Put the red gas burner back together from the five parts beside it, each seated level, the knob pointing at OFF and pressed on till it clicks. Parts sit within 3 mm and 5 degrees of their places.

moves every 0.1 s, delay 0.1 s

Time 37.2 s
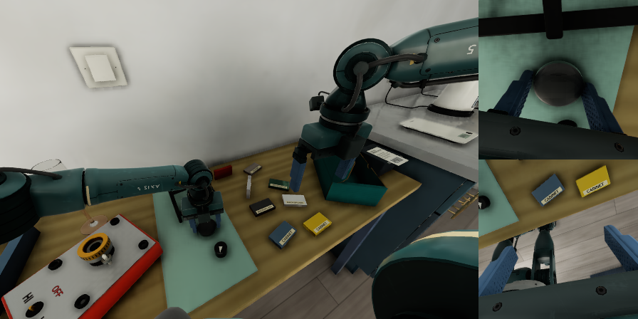C535 R541559317499600500594501534110e605491279 L474620330500600500597500524059e416543286

L500500500500500500490
L500500500500500500490
L500500500500500500490
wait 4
L500490500
L499479500
L496467498e492478496
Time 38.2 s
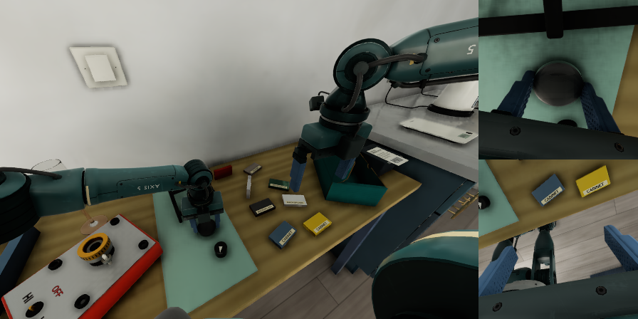C535 R541559317499600500594501534110e605491279 L474619329500600500597500524058e416542286

L490461495
L479458491
L469461486
L461468482
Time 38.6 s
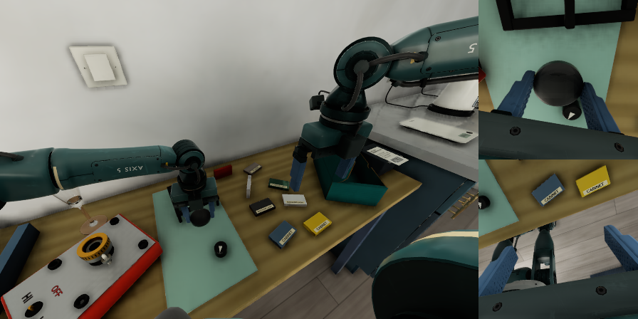C535 R541559317499600500594501534110e604491279 L469604328500600501597500524058e410532283

L458473481
L456479480
L454482479e464489466
L452485479500500500500
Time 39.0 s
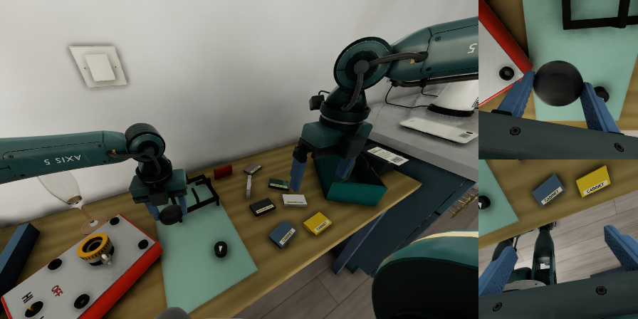C535 R541559317499600500594501534110e605491279 L450591319500600500597500524058e390525268

L453488479
L452491478
L453494479
L455497481
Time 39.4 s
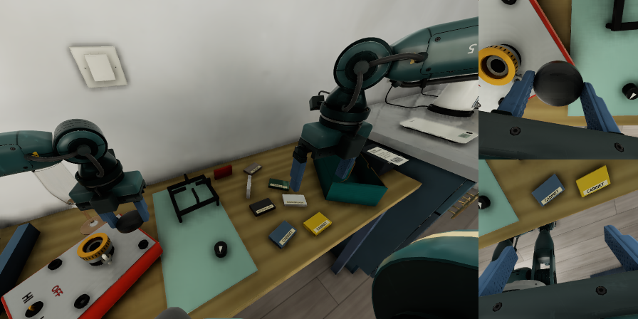C535 R541559317499600500594501534110e605491279 L432587311500600501597500524058e380525256

L460500483e483504467
L471504487e489503476
L482506492e493503484
L491505496e497502493
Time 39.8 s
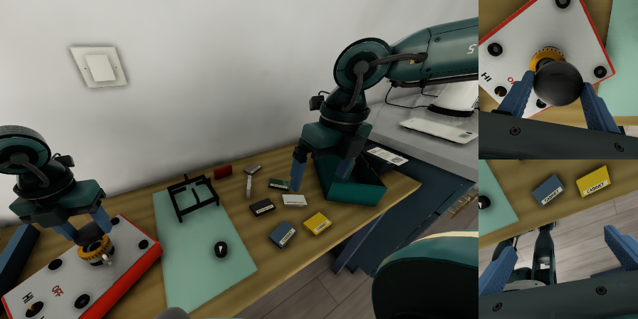C535 R541559317499600500594501534110e605491279 L416587304500600500597500524058e372527242

hold
hold
hold
L501507501
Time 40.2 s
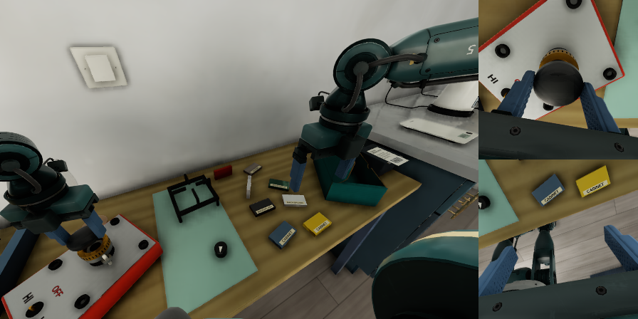C535 R541559317499600500594501534110e605491279 L413588303500600500597500524058e372528240

L501513501
L500515501
L500512501
L500510500
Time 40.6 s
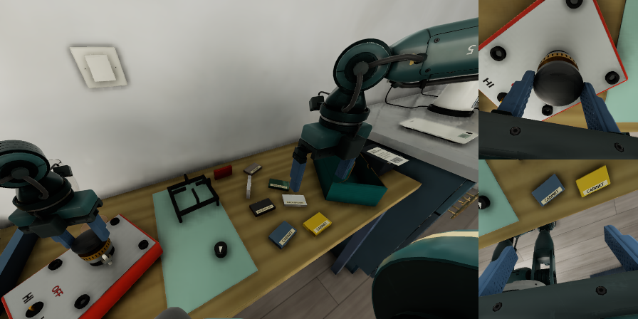C535 R541559317499600500594501534110e605491279 L413593303500600500597500524058e372529240

L500508500
L500504500
hold
hold
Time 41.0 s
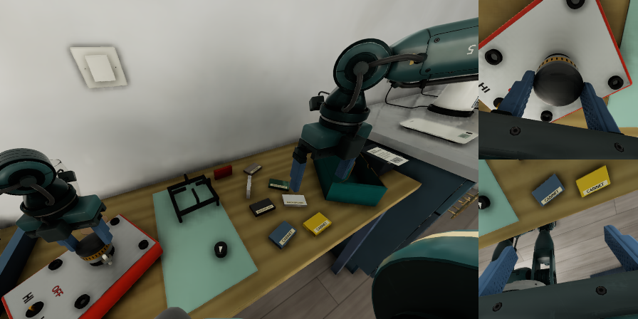C535 R541559317499600500594501534110e605491279 L413596303500600500597500524058e371531241

L500502500500500500518
hold
hold
hold
hold
